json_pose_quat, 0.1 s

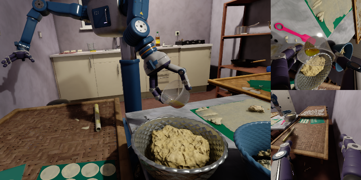R 598 -316 249, 50 79 -37, 84 -54 -3, 126, tips 0 -75 146, 12 74 147, -12 74 147. L 508 640 152, -11 52 -85, -3 85 53, 78, tips 0 50 145, 12 -43 147, -12 -47 147. Camera 989 829 321, -78 -56 -29, -57 82 -6
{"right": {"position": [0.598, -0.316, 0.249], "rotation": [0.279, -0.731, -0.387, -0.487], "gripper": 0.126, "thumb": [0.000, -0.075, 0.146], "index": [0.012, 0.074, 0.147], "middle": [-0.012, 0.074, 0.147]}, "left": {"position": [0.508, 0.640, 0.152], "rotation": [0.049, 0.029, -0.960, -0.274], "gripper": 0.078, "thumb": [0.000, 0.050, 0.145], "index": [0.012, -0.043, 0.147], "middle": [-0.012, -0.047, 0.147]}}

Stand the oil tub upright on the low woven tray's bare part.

{"right": {"position": [0.598, -0.317, 0.248], "rotation": [0.279, -0.732, -0.387, -0.487]}, "left": {"position": [0.528, 0.591, 0.152], "rotation": [0.017, 0.063, -0.967, -0.248], "gripper": 0.063, "thumb": [0.000, 0.045, 0.145], "index": [0.012, -0.039, 0.146], "middle": [-0.012, -0.042, 0.147]}}
